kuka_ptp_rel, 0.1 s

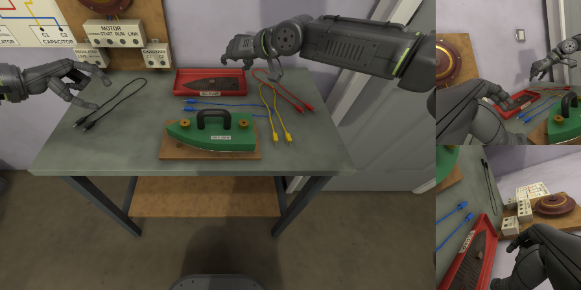R joints 101 32 -105 80 105 -24 -45, 672 -48 129, 57 7 -82, 17 96 20, 29, tips 13 11 104, 13 68 105, 5 37 63, -9 34 56, -18 33 50. L joints 118 88 -115 116 133 -32 -9, 477 250 181, 9 -66 -75, -87 32 -38, 45, tips 13 -10 104, 20 -68 105, 5 -68 105, -8 -34 55, -18 -32 50. Torso joints 590. Base. Head 0 52. Camera 128 1 453, 61 0 -79, 0 -100 0

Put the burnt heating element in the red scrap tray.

R: PTP_REL {A1 1.38, A2 2.74, A3 -0.26, A4 2.75, A5 1.03, A6 -0.18, A7 2.16}
L: PTP_REL {A1 -0.03, A2 -0.02, A3 -0.02, A4 -0.01, A5 0.02, A6 0.04, A7 -0.05}
L: GRIP(45.2)
